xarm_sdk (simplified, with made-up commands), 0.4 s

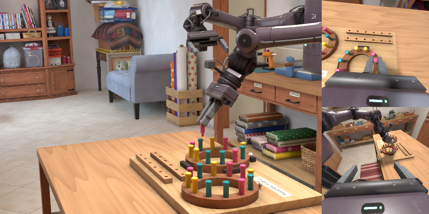R 459 -78 1149, -20 89 -40, 98 19 -5, 110. L 546 345 980, 59 17 -79, 27 -96 0, 14. Camera 732 1787 1303, -4 -98 -19, -100 5 -3
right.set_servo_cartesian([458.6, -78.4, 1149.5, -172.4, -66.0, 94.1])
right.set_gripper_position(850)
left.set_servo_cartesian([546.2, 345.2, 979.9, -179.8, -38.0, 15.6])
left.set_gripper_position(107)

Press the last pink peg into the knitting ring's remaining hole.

right.set_servo_cartesian([458.5, -78.2, 1149.0, -172.5, -65.9, 94.2])
left.set_servo_cartesian([460.6, 356.9, 959.3, -180.0, -37.5, 19.1])
left.set_gripper_position(4)
